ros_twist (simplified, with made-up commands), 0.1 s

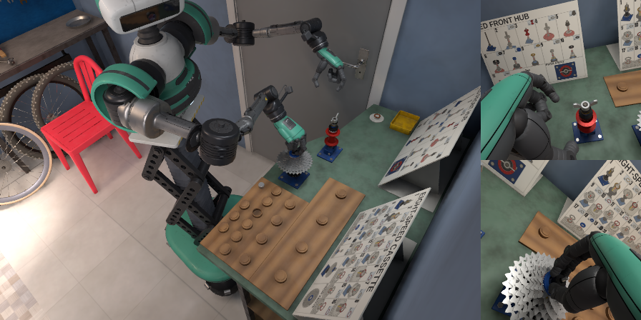R 447 1 153, 3 -4 -100, 90 -43 5, 9, tips 16 34 123, 23 55 124, 6 60 125, -10 43 56, -22 42 51. L 524 214 271, -8 -42 -90, -98 19 -1, 40, tips 15 -9 117, 15 -85 118, 6 -43 75, -9 -40 66, -21 -39 60. Base. Camera 567 -792 995, -26 62 -74, 95 28 -10

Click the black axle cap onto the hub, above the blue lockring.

right_twist: {linear: {x: 0.000, y: 0.000, z: 0.000}, angular: {x: 0.00, y: 0.00, z: 0.00}}
right_gripper: {position: 0.000}
right_thumb: {thumb_x: 0.000, thumb_y: 0.015, thumb_z: -0.004}
right_index: {index_x: -0.010, index_y: -0.006, index_z: 0.001}
right_middle: {middle_x: 0.000, middle_y: 0.000, middle_z: 0.000}
right_ring: {ring_x: 0.000, ring_y: 0.000, ring_z: 0.000}
right_little: {little_x: 0.000, little_y: 0.000, little_z: 0.000}
left_twist: {linear: {x: 0.000, y: 0.000, z: 0.000}, angular: {x: 0.00, y: 0.00, z: 0.00}}
left_gripper: {position: 0.040}
left_thumb: {thumb_x: 0.000, thumb_y: 0.000, thumb_z: 0.000}
left_index: {index_x: 0.000, index_y: 0.000, index_z: 0.000}
left_middle: {middle_x: 0.000, middle_y: 0.000, middle_z: 0.000}
left_ring: {ring_x: 0.000, ring_y: 0.000, ring_z: 0.000}
left_little: {little_x: 0.000, little_y: 0.000, little_z: 0.000}
cmd_vel: {linear: {x: 0.000, y: 0.000}, angular: {z: 0.00}}
